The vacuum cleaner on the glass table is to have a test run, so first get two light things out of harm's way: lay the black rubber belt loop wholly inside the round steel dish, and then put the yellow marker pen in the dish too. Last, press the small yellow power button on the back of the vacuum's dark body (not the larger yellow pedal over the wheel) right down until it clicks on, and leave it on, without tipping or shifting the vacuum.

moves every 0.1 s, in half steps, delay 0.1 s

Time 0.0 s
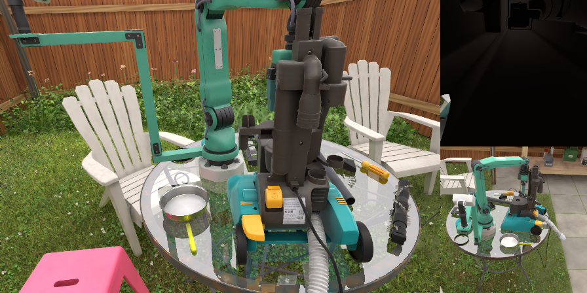C525 R541545398500600500403500477110

hold
R501498510500494500500
R502496529500486500500
R506494557502472502500
R509492588504456503500
R513490603505440505500
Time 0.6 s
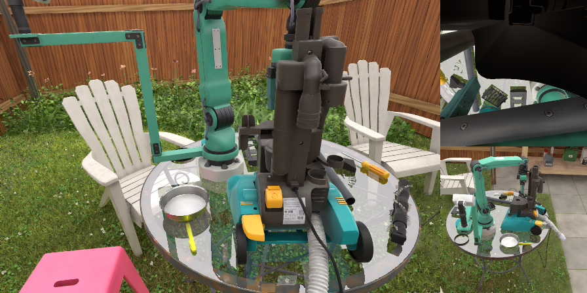C525 R541544401500600500404500471110

R517488604507426505494
R522490582507418505500
R526494556509412505491
R528496532511410506500
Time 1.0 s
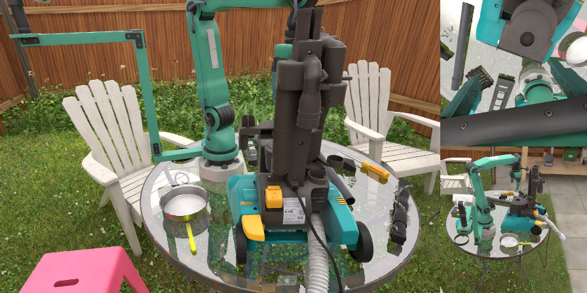C525 R544543417497600503420499440104

R530498518513410506496
R530496515513410506500
R532498513515410506496
R532496513516410504500
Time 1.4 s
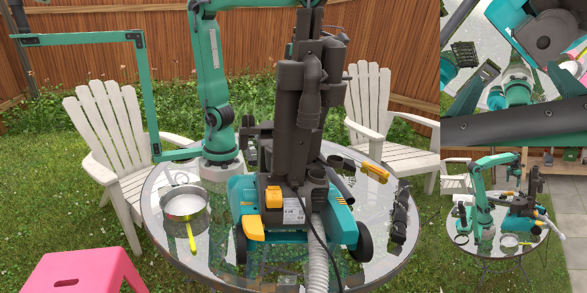C525 R549542421492599506457502410097

R532498513518412505497
R531498513518412503500
R531498513518412503496
R531498513520412503500
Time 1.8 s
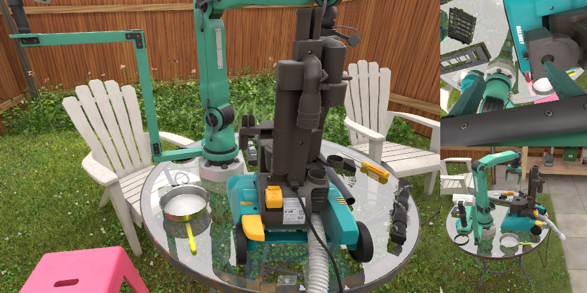C525 R554541423485598509503510401090

R532496513522412501497
R532498513522412501500
R533498511524412501496
R531498513524412501500
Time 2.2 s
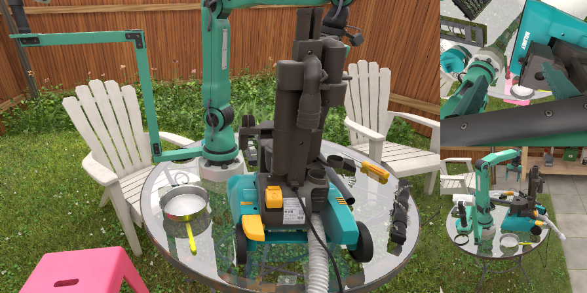C525 R559541425479597512548521414083

R531498511526412500496
R531496513526412500500
R533496511528414500497
R531496513530414500500
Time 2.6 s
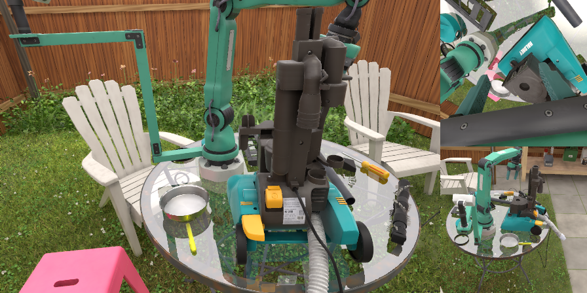C525 R564541427473595514580530449075

R533498511530414500496
R531496511533414499500
R532496513533416499497
R531496513535416499500
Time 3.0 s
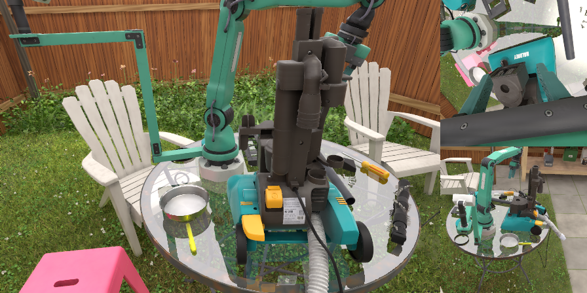C525 R569540429466593515594535495068

R531496513536416499496
R531498511536418499500
R531498511536422499500
R527498508533432499500
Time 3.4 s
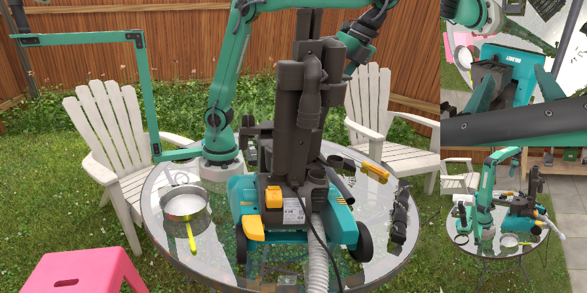C525 R574539431460590516585531542061

R521498507526446500500
R514498504518464499500
R508500501510480499500
hold
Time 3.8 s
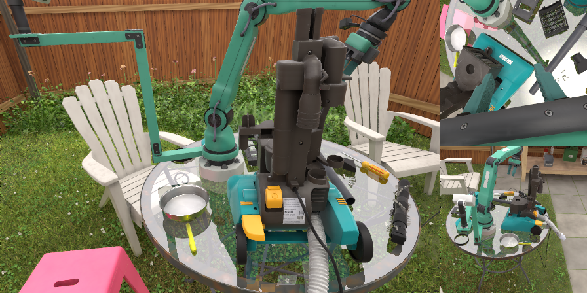C525 R577539433455588516567521571061

hold
hold
hold
R504506501494510501500
R508512499488522502500
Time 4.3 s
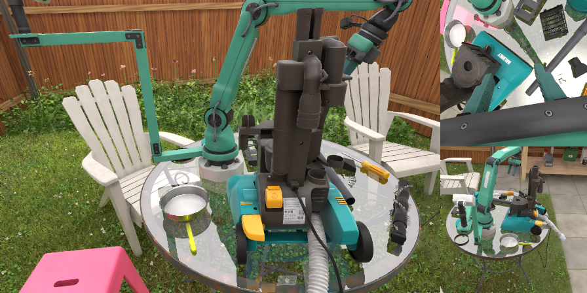C525 R578539433455588516564519574061

R517524496477542503500
R523534495469558504500
R529544494463572505500
R531548494459578504500
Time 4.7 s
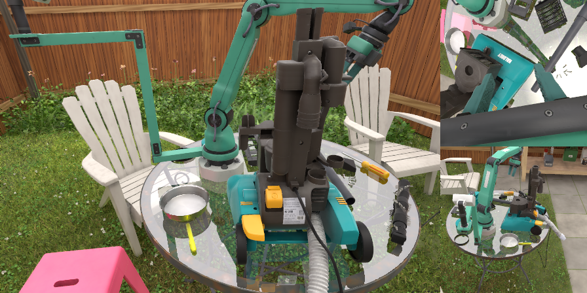C525 R580542432456589515575527560061

R533548493459582504500
R533548493459584502500
R533548493459586502500
R533550493459588502500
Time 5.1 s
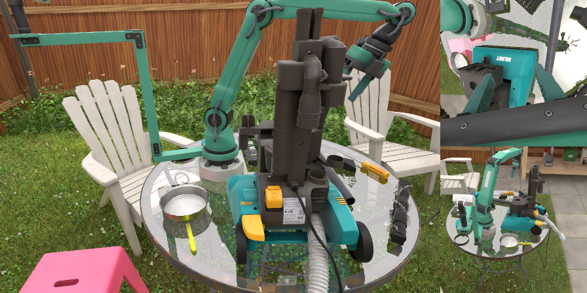C525 R585549431460591514591537517061

R533550493461588502500
R533550493463588503500
R533548493464588501500
R533548493465588501500
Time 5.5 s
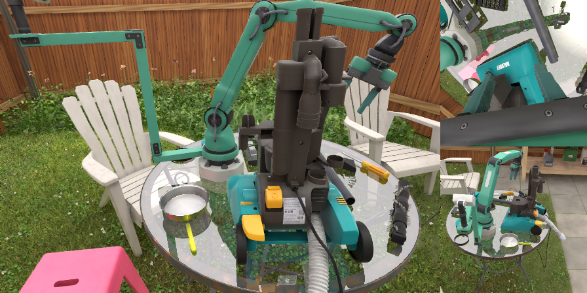C525 R590557430465593512587537466061

R533548493466588499500
R533550493468590499500
R530550490468590499500
R524550487470590500497
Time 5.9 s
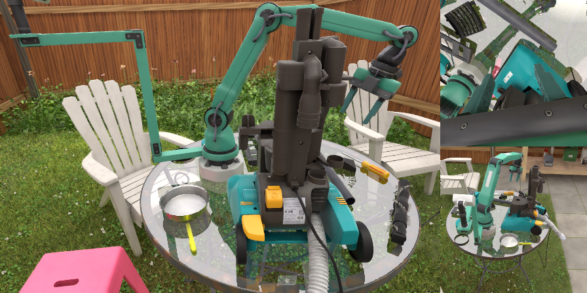C525 R595564429470595510560527425061

R518552485472590500500
R511552479474592498500
R503554476474592498500
R498554473476592499500
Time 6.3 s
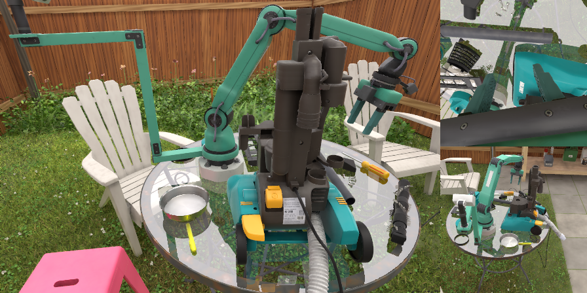C525 R598572427474596509518514403058

R494554473478592499500
R492554471478592499497
R490554470478594497500
R490554470480594497500
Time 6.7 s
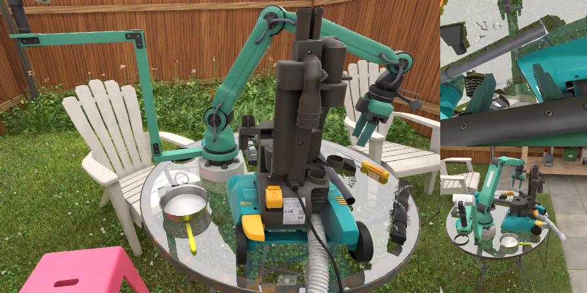C525 R598581423479597508469501405058

R490554470480594497500
R490556470482594497500
R490556470482594497500
R492556471484592498500
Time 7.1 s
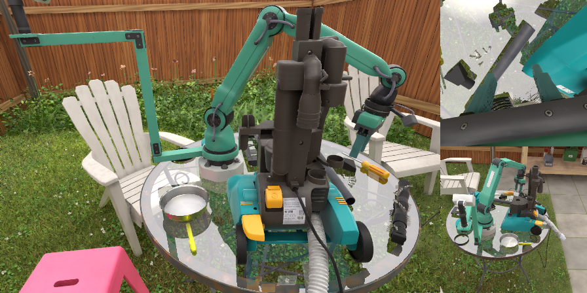C525 R596589418484598507427493432055

R492554473484590496497
R492550475486586496500
R493542477488574496500
R495532481492558497500
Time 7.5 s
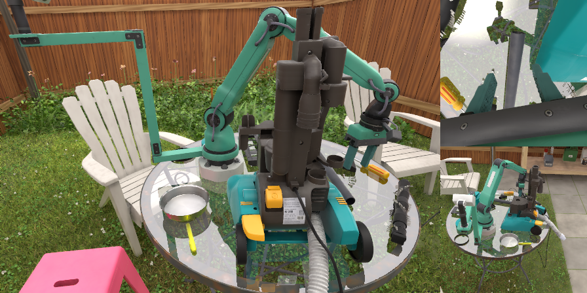C525 R595597414488599506405490469055

R496520489496536499500
R497510495498518500500
hold
hold
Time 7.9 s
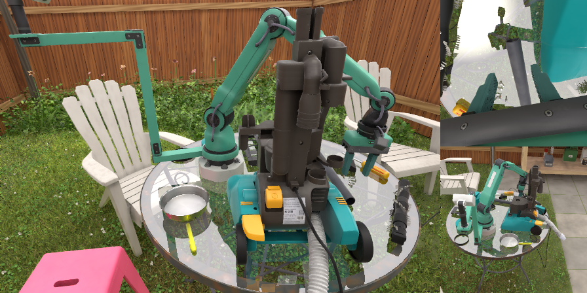C525 R594602411491599505400491500052

hold
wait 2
R498516500
R494534497
R486562496
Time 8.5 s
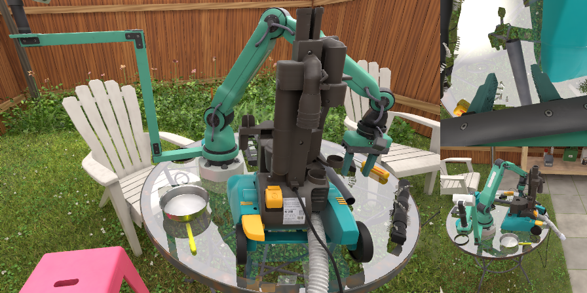C525 R594602411491600505400491501052

R483580493500502500500
R485586494
R488582496
R494568499
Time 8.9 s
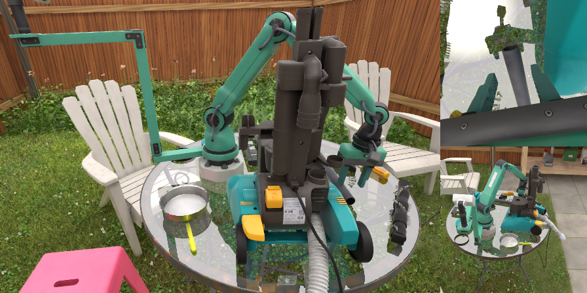C525 R592613410491599505400491501052

R496554499
R498536500
hold
R500508500
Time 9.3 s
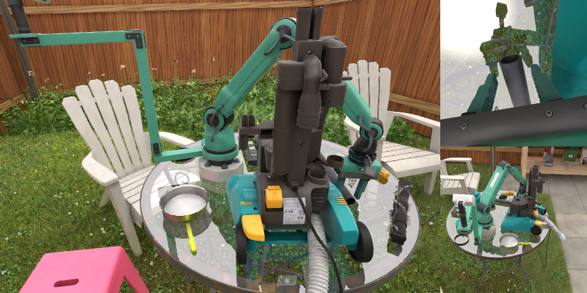C525 R591622410491599505400491502052

R502502500500500500460
R502500500500500500460
R500500500500500500460
R500500500500500500469
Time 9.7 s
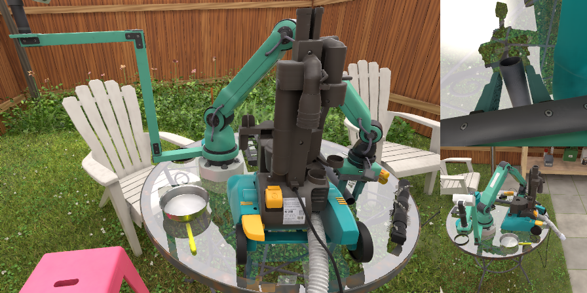C525 R591623410491599505400491502031

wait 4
R502482500
R502464500
R504442501
R504432499
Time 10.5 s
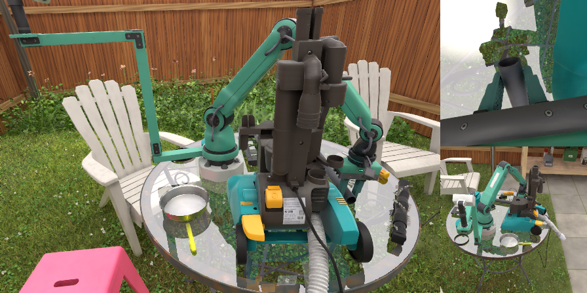C525 R591622410491600505400491502031

R504430499
R502438498
R502456498
hold
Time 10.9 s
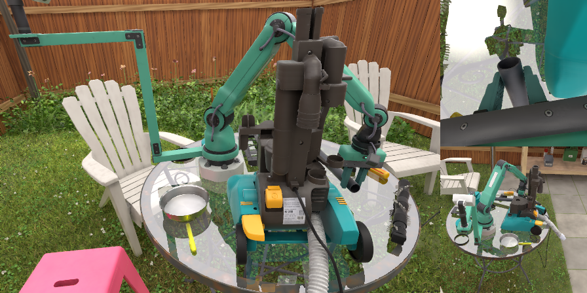C525 R592611410491600505400491502030

hold
hold
hold
hold
hold
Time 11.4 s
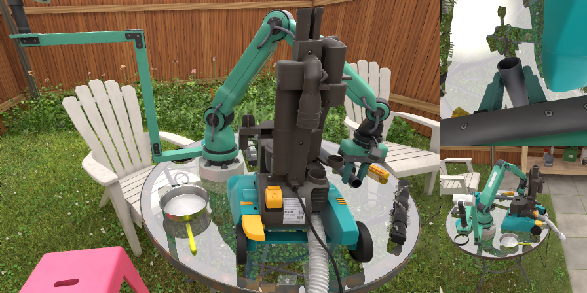C525 R592608410491600505400491502030

R498500498
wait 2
R498484498
R498468500
R498448502
R499438506
R499432506
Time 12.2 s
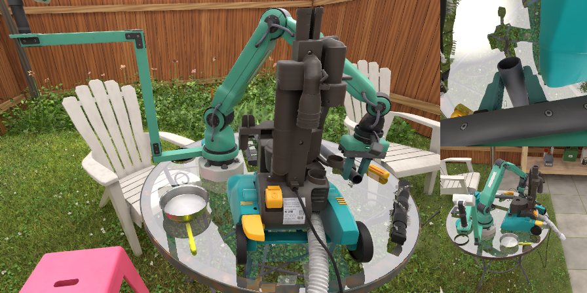C525 R592604410491600505400491502030

R499432506
R499436506
R499444506
R499460504
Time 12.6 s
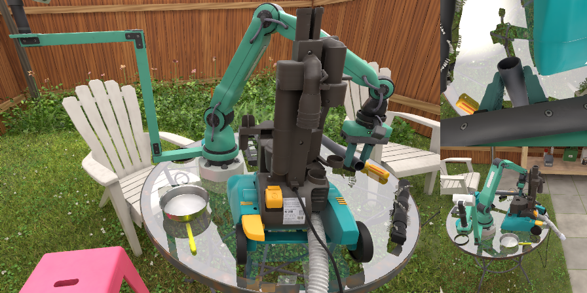C525 R592593412491600505400491502030

hold
hold
hold
hold
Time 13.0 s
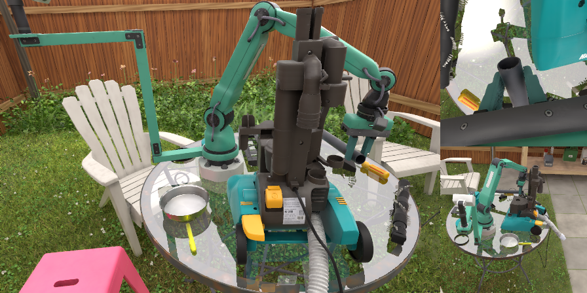C525 R592590412491600505400491502030

R494492501500502500500
R489484504500506500500
R482470510500510500500
R478458515500516500500
R471444522498520500500
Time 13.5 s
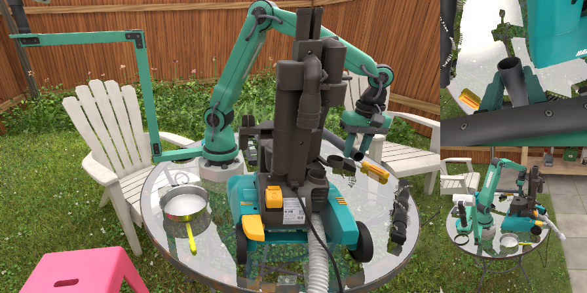C525 R591587413491600504401491505030

R464436525498524498500
R459428528498526498500
R457426528498528498500
R456424528498528498500
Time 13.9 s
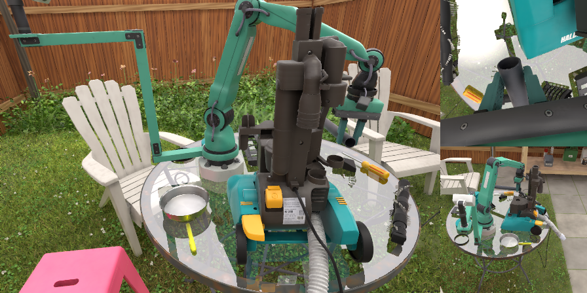C525 R585577417493600503402493518030

R450426527498530498500
R444430524498530498500
R438434521498530498500
R431438516498530498500
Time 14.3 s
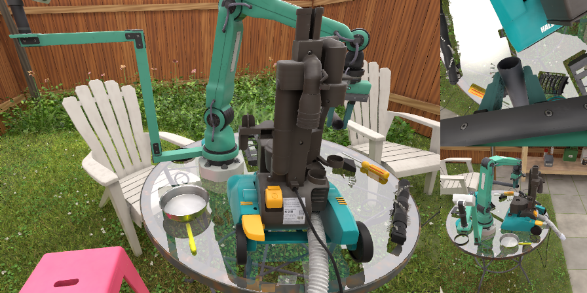C525 R578566422495600503406494533030

R424442511498532498500
R414450506500532498500
R403456500500532498500
R392466492500532498500
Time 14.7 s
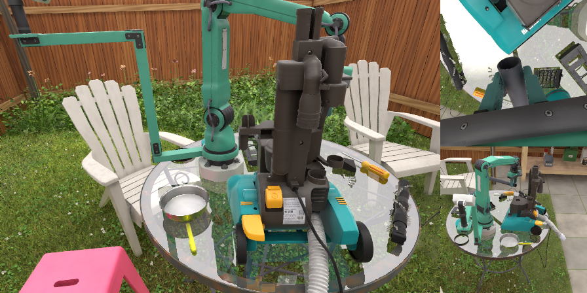C525 R568558423496600502412496547030

R379472486500534498500
R367482481500534498500
R360488476500536498500
R355494471500534498500
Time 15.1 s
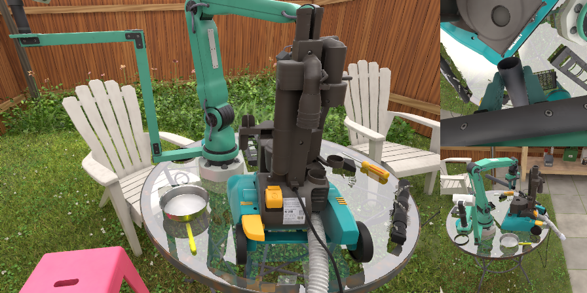C525 R547553421498600502423497564030

R353494470500534498500
R353496468500532498500
R355496467500530498500
R360498463500526500500
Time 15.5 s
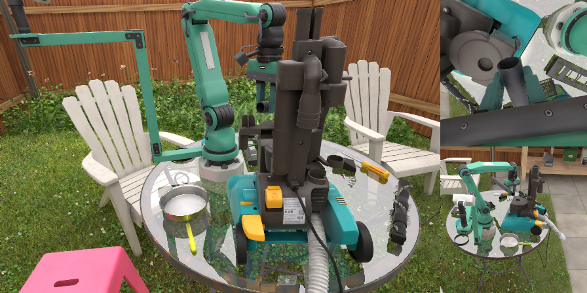C525 R525552417499600501436499576030

R364500460500522500500
R367502454500518500500
R366504450500514500500
R365504444500510500500
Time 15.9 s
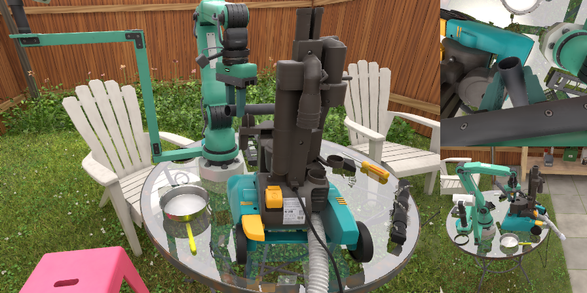C525 R504552411500600501445499584030

R361506439
R362508433
R363512429502500500500
R363512425502496500500
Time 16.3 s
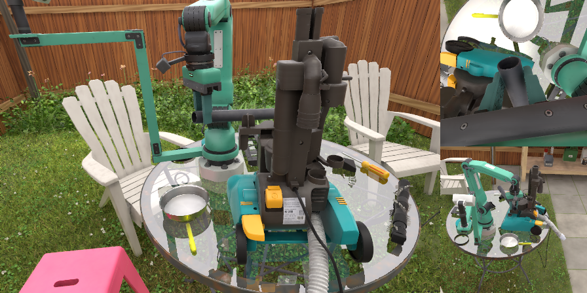C525 R483553402500600501448499585030

R364514423502494500500
R364514423500492500500
R364514422502492500500
R364514422502492500500
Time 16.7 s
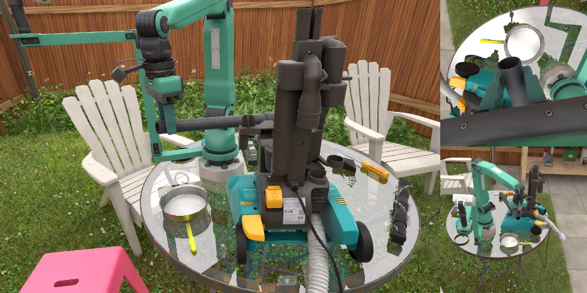C525 R462555391501600502446499584030

R364516422502492498500
R364516422
R364516422500492500500
R368516424500492500500
